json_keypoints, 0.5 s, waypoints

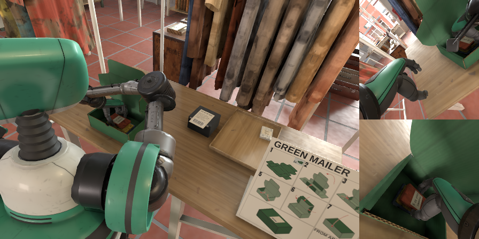R 529 26 45, -8 -27 -96, 91 -41 4, 55, tips 14 10 124, 24 80 126, 7 80 126, -10 43 56, -22 42 51. L 563 283 139, 11 -7 -99, -83 55 -14, 59, tips 14 -9 124, 24 -84 125, 6 -84 125, -9 -40 66, -22 -39 60. Base. Camera -175 -291 714, 75 3 -66, 11 -99 7
{"right": {"points": [538.1, 58.2, 160.5, 494.5, 41.2, 43.8, 562.9, 10.5, 46.9], "thumb": [14.4, 10.3, 124.4], "index": [24.1, 80.2, 125.7], "middle": [7.0, 80.4, 125.6], "ring": [-10.1, 43.2, 55.7], "little": [-22.0, 42.1, 50.8]}, "left": {"points": [549.6, 292.0, 258.2, 530.6, 305.1, 134.0, 596.1, 261.7, 144.7], "thumb": [14.4, -9.5, 124.0], "index": [24.0, -83.8, 125.2], "middle": [6.0, -83.8, 125.5], "ring": [-9.5, -39.9, 65.6], "little": [-21.5, -39.5, 59.7]}, "base": [0.0, 0.0, 0.000]}

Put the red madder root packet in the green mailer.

{"right": {"points": [537.8, 56.9, 161.1, 488.4, 43.1, 44.0, 568.8, 7.3, 47.4], "thumb": [14.4, 4.2, 124.4], "index": [24.1, 88.2, 125.6], "middle": [7.0, 87.5, 125.4], "ring": [-10.1, 42.2, 57.7], "little": [-22.0, 42.1, 53.8]}, "left": {"points": [549.6, 291.3, 258.5, 530.4, 304.5, 134.2, 596.3, 260.8, 145.0], "thumb": [14.4, -9.3, 124.0], "index": [23.9, -83.1, 125.3], "little": [-21.4, -39.5, 59.8]}}
